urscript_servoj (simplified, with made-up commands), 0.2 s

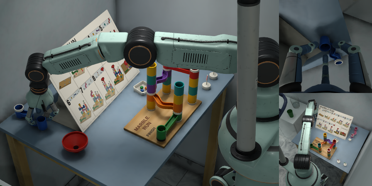R joints -33 72 33 -13 61 7, 616 378 61, 18 -3 -98, 84 52 14, 44, tips 0 -30 147, 26 15 146, -26 15 147. Torso joints 272. Base. Camera -413 1120 1202, 47 -60 -65, -80 -61 -1
servoj([-0.5705, 1.2615, 0.5679, -0.2262, 1.0608, 0.1145])
rq_move(176)
set_thumb([0.000, -0.030, 0.147])
set_index([0.026, 0.015, 0.146])
set_middle([-0.026, 0.015, 0.147])
set_torso([0.272])
set_base([0.000, 0.000, 0.0000])

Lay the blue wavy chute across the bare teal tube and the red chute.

servoj([-0.5692, 1.2906, 0.5486, -0.2275, 1.0501, 0.1161])
rq_move(186)
set_thumb([0.000, -0.024, 0.147])
set_index([0.022, 0.013, 0.146])
set_middle([-0.021, 0.012, 0.147])
